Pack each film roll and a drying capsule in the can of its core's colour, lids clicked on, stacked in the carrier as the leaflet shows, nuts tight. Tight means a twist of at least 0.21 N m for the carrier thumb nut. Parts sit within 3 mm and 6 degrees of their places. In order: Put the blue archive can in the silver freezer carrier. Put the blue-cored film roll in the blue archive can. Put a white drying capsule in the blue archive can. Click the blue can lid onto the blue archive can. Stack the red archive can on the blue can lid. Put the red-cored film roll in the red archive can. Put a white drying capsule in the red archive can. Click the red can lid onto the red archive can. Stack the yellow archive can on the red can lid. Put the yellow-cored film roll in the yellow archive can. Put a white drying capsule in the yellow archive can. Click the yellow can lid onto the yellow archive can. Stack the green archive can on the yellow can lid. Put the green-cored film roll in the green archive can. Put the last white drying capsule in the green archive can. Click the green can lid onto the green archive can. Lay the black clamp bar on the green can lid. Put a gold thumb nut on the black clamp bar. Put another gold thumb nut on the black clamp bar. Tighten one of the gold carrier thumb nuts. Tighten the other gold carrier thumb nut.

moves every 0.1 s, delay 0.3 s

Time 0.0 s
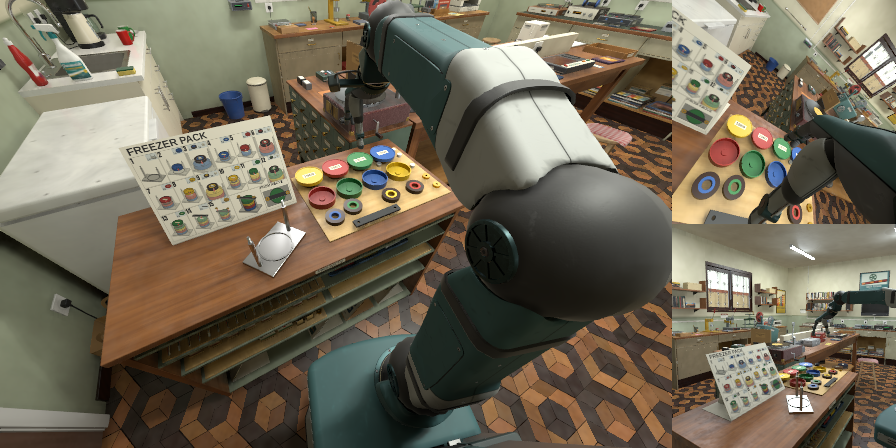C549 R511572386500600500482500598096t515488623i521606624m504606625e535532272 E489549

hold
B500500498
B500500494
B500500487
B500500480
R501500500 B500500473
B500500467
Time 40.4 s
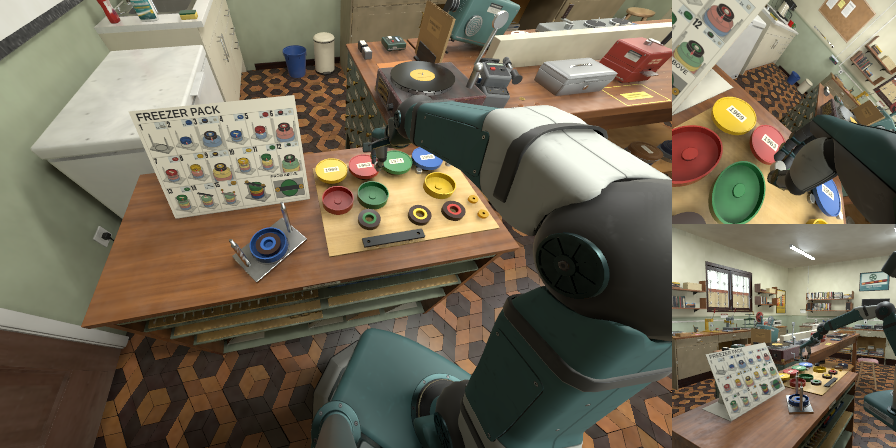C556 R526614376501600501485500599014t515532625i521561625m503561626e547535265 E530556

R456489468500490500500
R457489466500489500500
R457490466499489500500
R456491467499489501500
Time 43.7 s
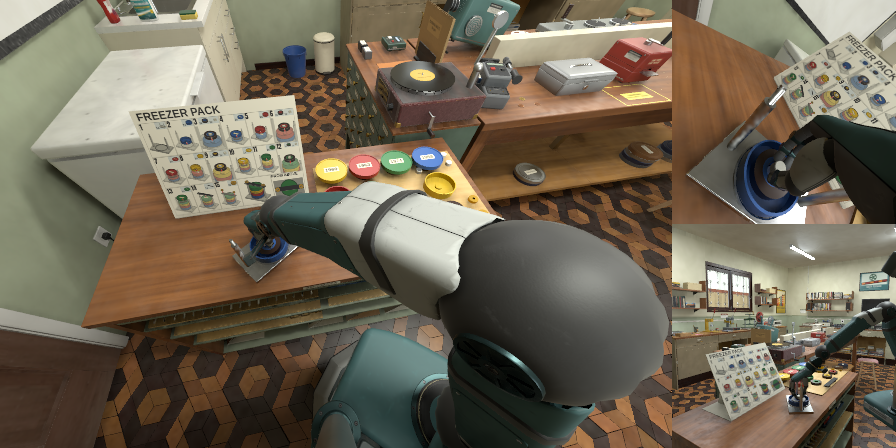C556 R452638328500600500429500571014t515532624i521561625m503561625e527536259 E530556

Rt500505499i499498500m501497499
Rt500502500i500499500m500499500
Rt500499500i500501500m500501500
Rt500497500i500503500m500503500
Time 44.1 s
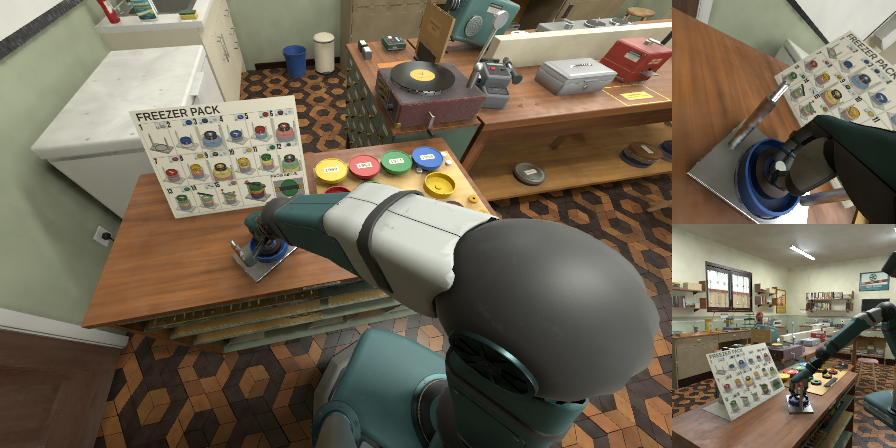C556 R452639328500600500429500571014t515532624i521561625m503561626e527536259 E530556

Rt500496500i500505500m500505500
hold
Ri500502500m500503500
Ri500501500
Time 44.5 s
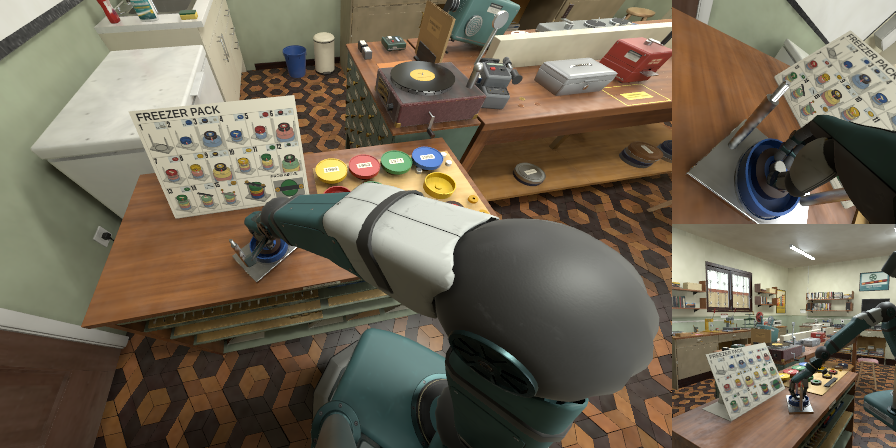C556 R452639328500600500429500571018t515530625i521563625m504563626e527537259 E530556

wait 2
R500498500
R500487500
R500476500
R501472499
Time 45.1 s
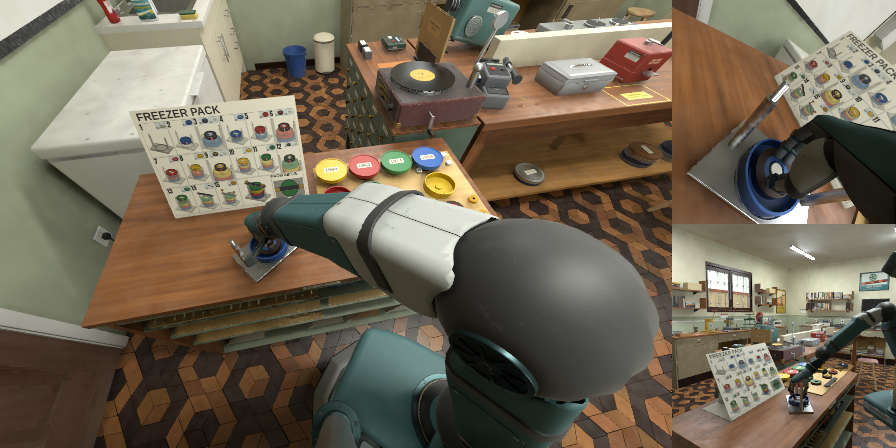C556 R452639328500600500429500571024t515527625i521566625m504567626e527536259 E530556

R500474500
R500484500
hold
hold
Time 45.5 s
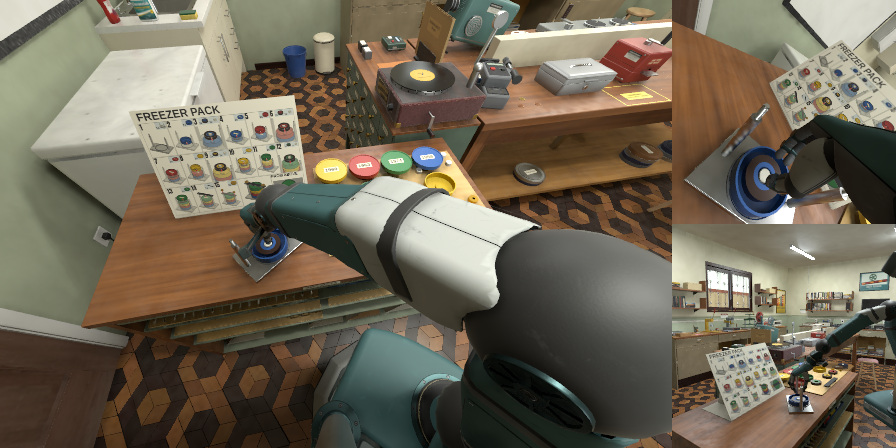C556 R452629328500600500429500571024t515527625i521566625m504567626e530535256 E530556

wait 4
Rt500498500i500504500
Rt500483501i500521500m500511500
Rt500461498i500541495m500531498
Rt500447487i500553485m500548491
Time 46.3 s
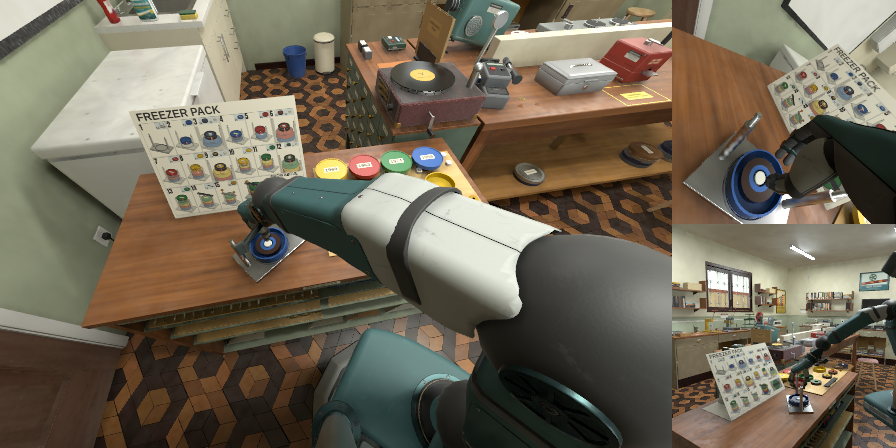C556 R452626328500600500429500571024t515527625i521566625m504567626e531534255 E530556

Rt499454482m501550483
Rt499472483i500523487
Rt500488490i500511492m500517490
Rm500506496
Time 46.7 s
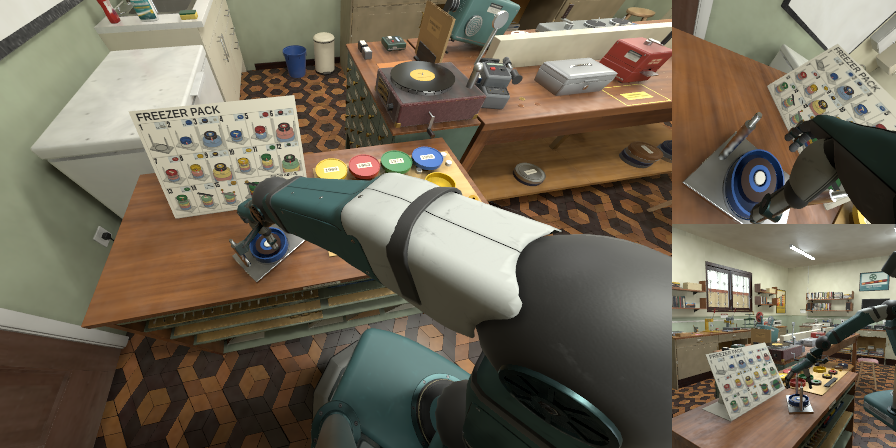C556 R452626328500600500429500571096t515483621i521613618m503605622e531534255 E530556

Rt501498498
R500493500t501507507i500488510m500488510
R500482500t500512510i500488510m500488510
R500469500i500487510m500487510
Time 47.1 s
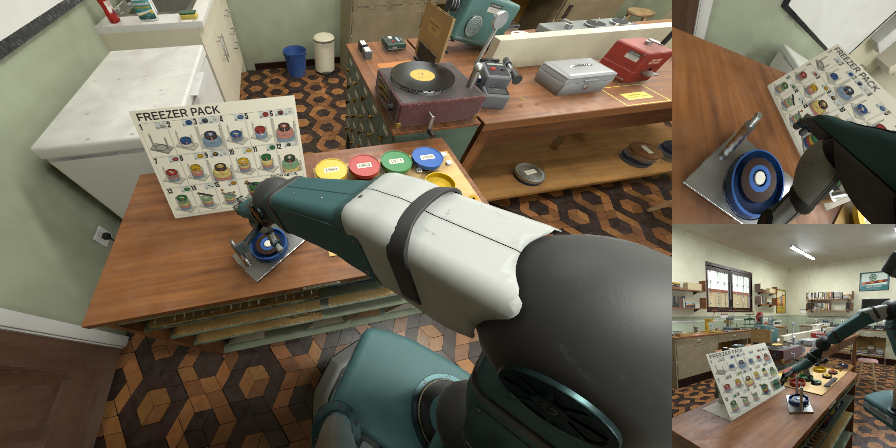C556 R452626328500600500429500571096t515464607i521630607m504630609e531534255 E530556

R500457500t500509505m500494504
R505458508500501500500i500494504m500495503
R513470522500505500500t500504502
R521485535500508500500t500500501i500498501m500499500
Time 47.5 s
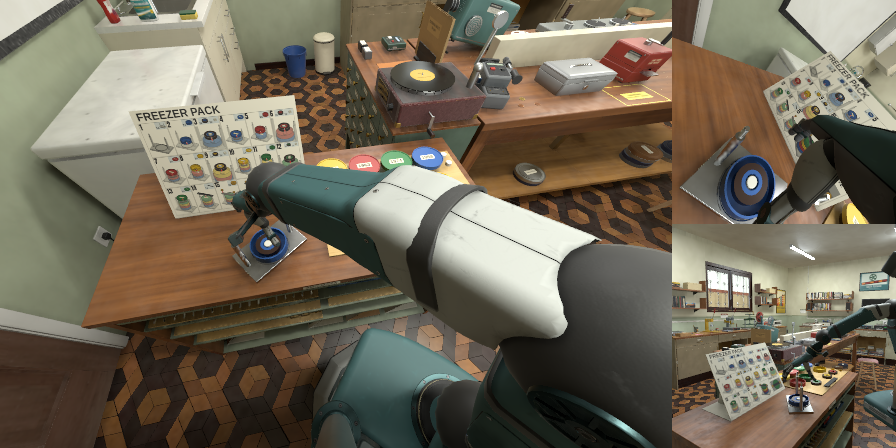C556 R452616328500600500429500571096t515475616i521617617m504617619e533533253 E530556

R527498541500509500500t500497498i500496502m500497501
R531504543500510500500t500498499i499500500m500499500
R534507543500510500500t500501499i500499500
R536507542501510500500t500506502i500498500m500499500
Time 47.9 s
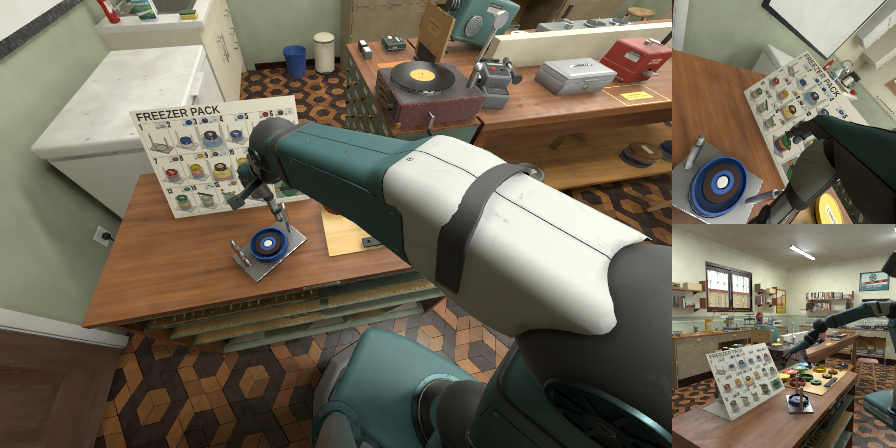C556 R458605339500600500436500577096t515479619i521613620m504614621e536533252 E530556

R538507540501510500500t500502501i500501500m500501500
R540506539500510500500t500502501i500499500m500499500
R542506537500510500500t500503501i500497501
R543506535501510500500t500499500i500501499m500501500
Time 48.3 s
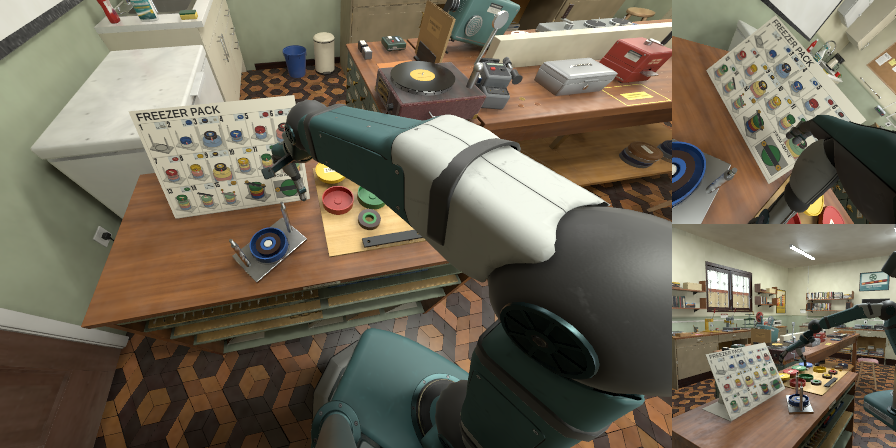C556 R473608357500600500448500586096t515481619i521610621m504612621e535534259 E530556

R545506534501510500500t500499500i500503499
R546506532500510500500
R547506530500509500500
R548505528501509500500
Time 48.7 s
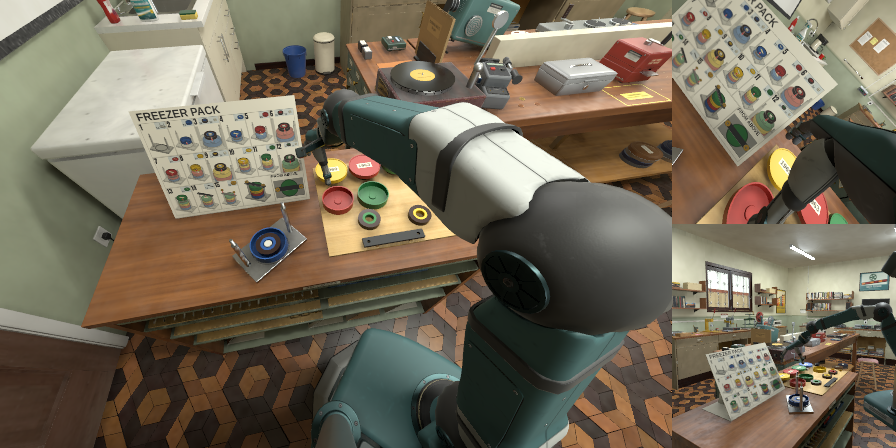C556 R490611372500600500462500593096t515482619i521610621m504613621e537537267 E530556

R549506526501509500500
R550506524500509500500
R550506522500509500500
R551505521501509500500
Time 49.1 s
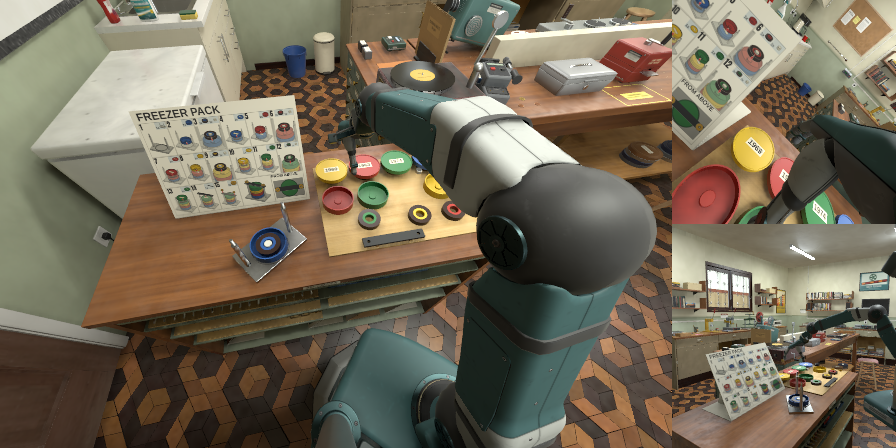C556 R510613385500600500477500597096t515481619i521613620m504613621e541539273 E530556

R552505519501509500500
R553505516500509500500
R553506514500509500500
R554506513500509500500
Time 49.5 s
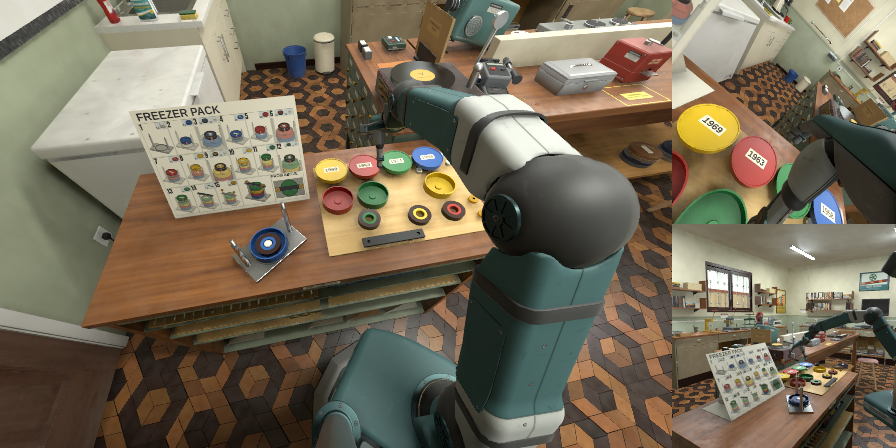C556 R531616394500600500491500600096t515481619i521613620m504613621e546542279 E530556

R555505511500509499500
R554505509501508499500
R554506506501509500500
R550507511500508500500
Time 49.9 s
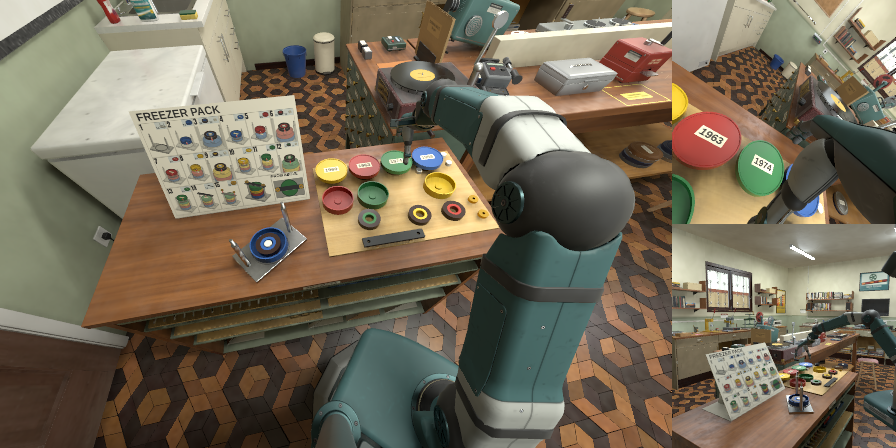C556 R554618400500600499505501600096t515481619i521613620m504613621e552545285 E530556

R541512520500506500500
R526514525
R511513525
R501508518
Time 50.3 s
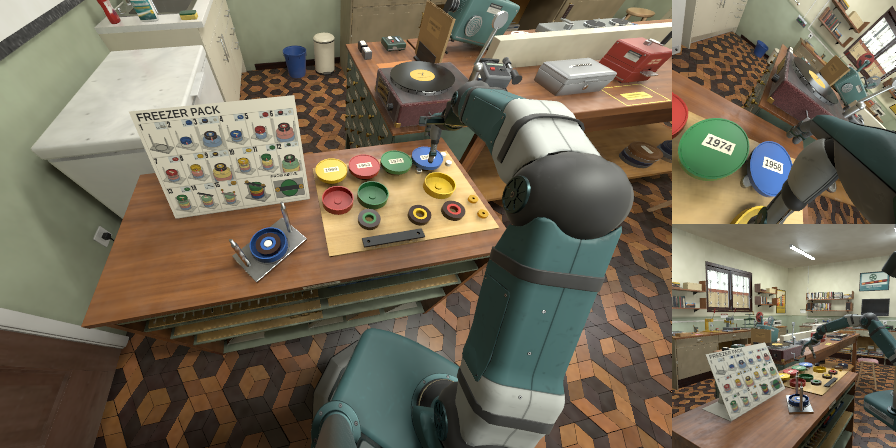C556 R576621405500600500517500599096t515481619i521613620m504613621e559550290 E530556

R499504508
hold
hold
hold
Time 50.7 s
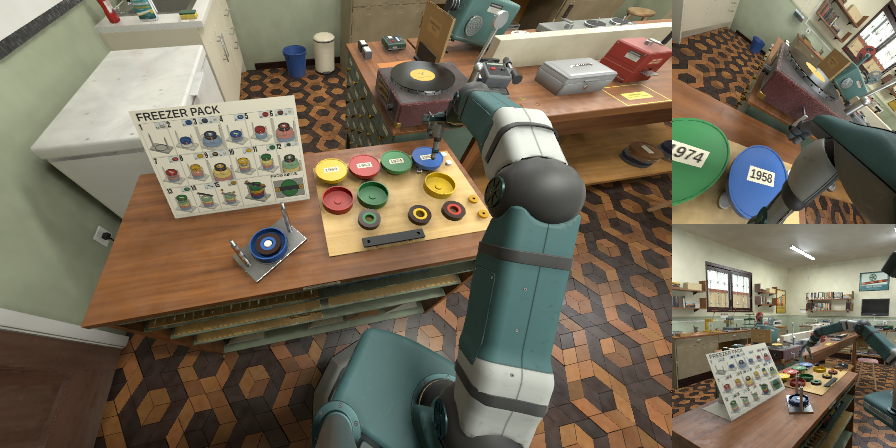C556 R580626414500600500519501598096t515481619i521613620m504613621e563559299 E530556

hold
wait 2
R500508500
R500516500
R500523500
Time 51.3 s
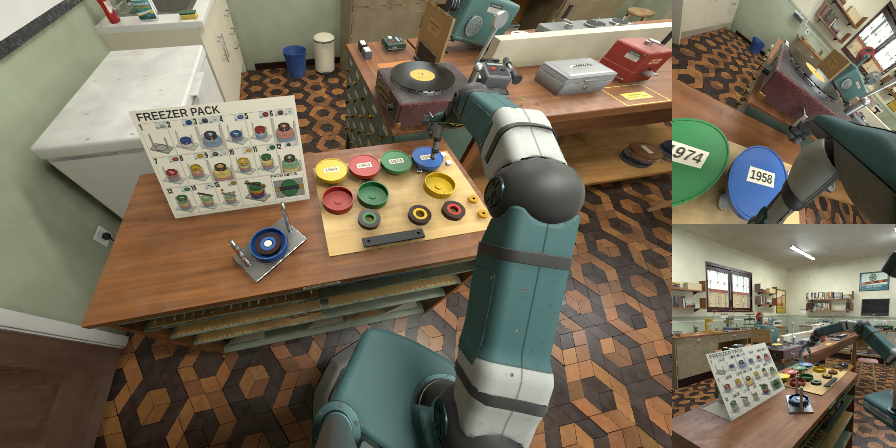C556 R580626414500600500519500598096t515481619i521613620m504613621e563559299 E530556

R500525500
R500522500
R500517500
R500509500
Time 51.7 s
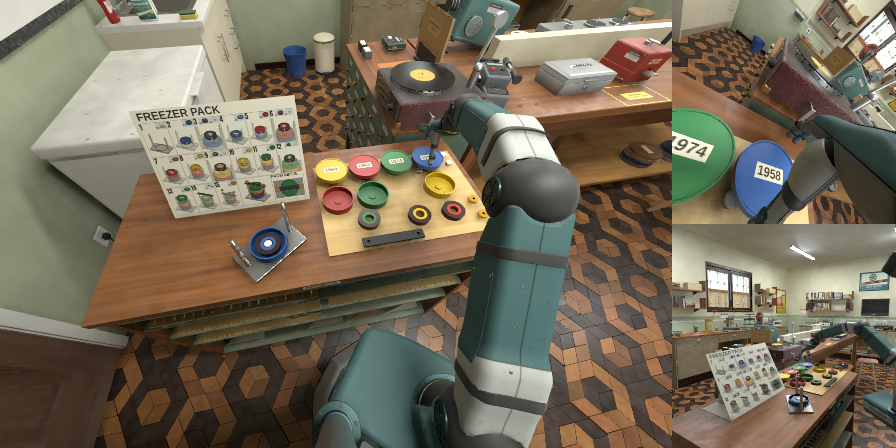C556 R580634414500600500519500598096t515481619i521613620m504613621e563561300 E530556

hold
hold
hold
Rt500504503i500495503m500495503
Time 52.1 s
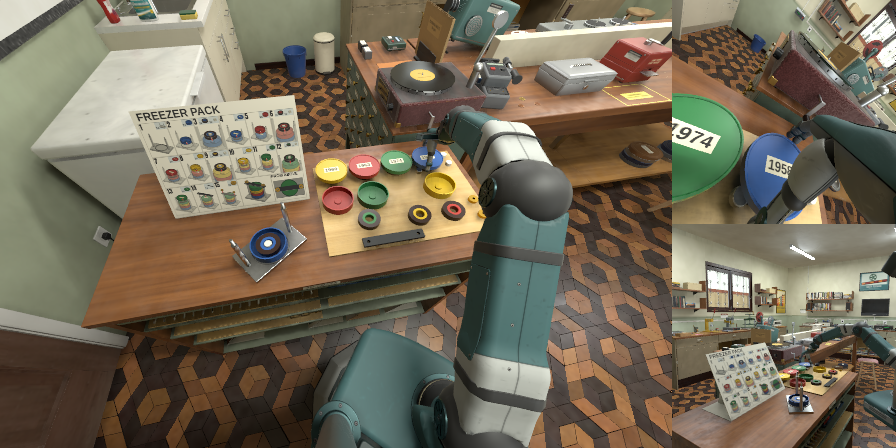C556 R580640414500600500519500598096t515481619i521613620m504613621e563563301 E530556

hold
Rt500506503i500495503m500495503
Rt500508503i500494503m500495502
Rm500495501
Rt500501500i500499500m500495500
Rt500504501i500497501m500499500
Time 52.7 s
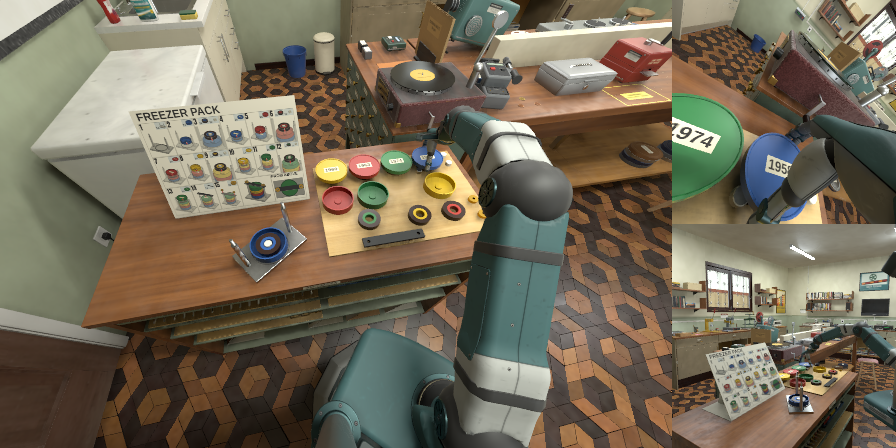C556 R580640414500600500519500598096t515485622i521608623m504609624e563563301 E530556

Rt500511503i500494502m500499500
Rt500518505i500491503m500498501
Rt500520505i500489503m500496501
R500495500m500495501
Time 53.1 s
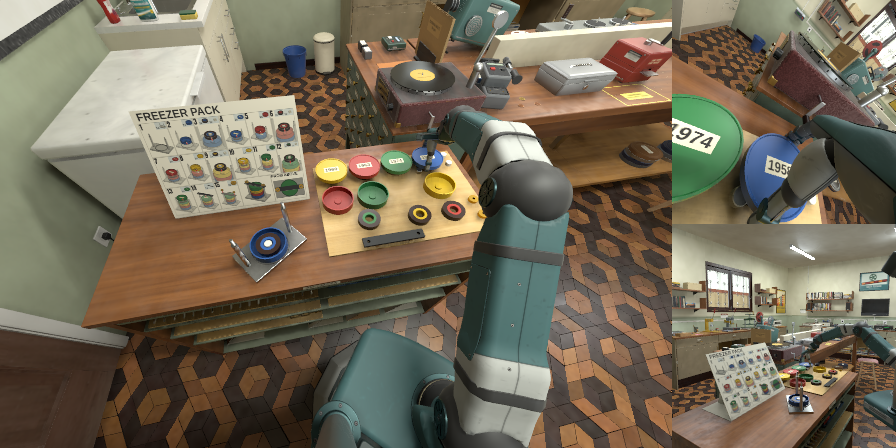C556 R580640414500600500519500598096t515485622i521607624m504605625e563562301 E530556

R500484500i499489503
R496472499500499500500t501518504
R489464497500498500500
R477468494500496500500
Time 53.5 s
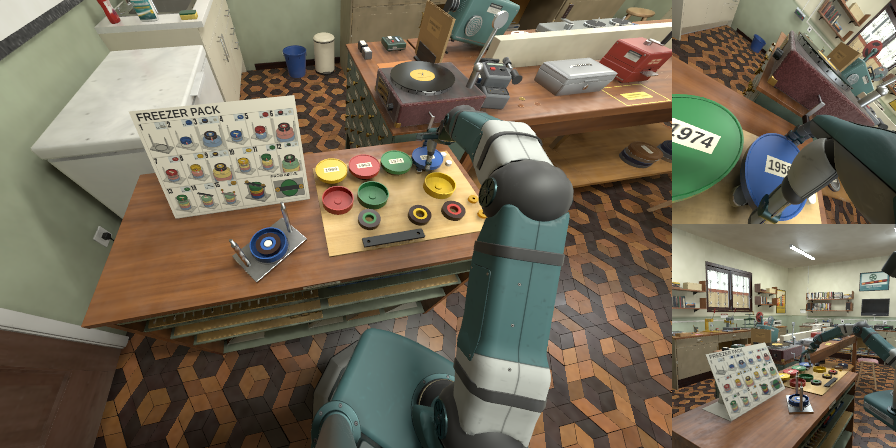C556 R580639414500600500519500598096t515487623i522606624m504606625e563562301 E530556

R463478491500494500500
R454487487500493500500
R451490485500492500500
R451491483499492500500
